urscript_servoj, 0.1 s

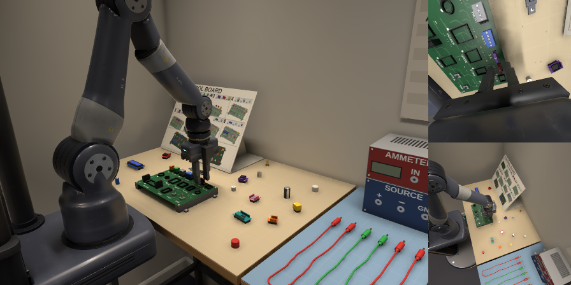R joints -2 28 111 0 41 -87, 402 11 894, 0 0 -100, 100 -1 0, 26. Torso joints 501. Base. Camera -193 -690 1315, 65 69 -32, 72 -69 -4
servoj([-0.0320, 0.4884, 1.9414, -0.0023, 0.7088, -1.5255])
rq_move(194)
set_torso([0.501])
set_base([0.000, 0.000, 0.0000])

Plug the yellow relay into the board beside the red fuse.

servoj([-0.0297, 0.4886, 1.9396, -0.0016, 0.7104, -1.5280])
rq_move(184)
set_base([0.000, 0.000, -0.0002])
